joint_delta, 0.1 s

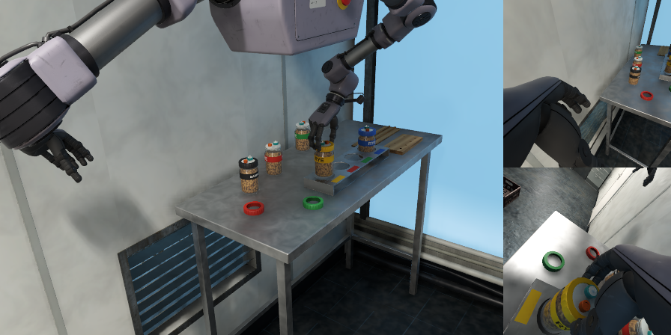R joints -42 67 103 105 -46 -97, 209 -445 157, 4 -1 -100, 17 98 0, 57, tips 11 11 124, 24 82 125, 5 84 125, -12 43 56, -28 40 51. L joints -16 66 116 102 -58 -19, 352 331 322, -31 -39 -87, -77 64 -2, 87, tips 15 4 124, 25 -97 126, 5 -98 126, -15 -98 121, -38 -95 107. Torso joints 742. Base. Camera -559 744 687, 63 -67 -39, -75 -66 -7

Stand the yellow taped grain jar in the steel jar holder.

R523464483469472498485t507545487i498478496m500478494r500500500l500500500 L501499500500499500501t500500500i500500500m500500500r500500500l500500500 B500500500
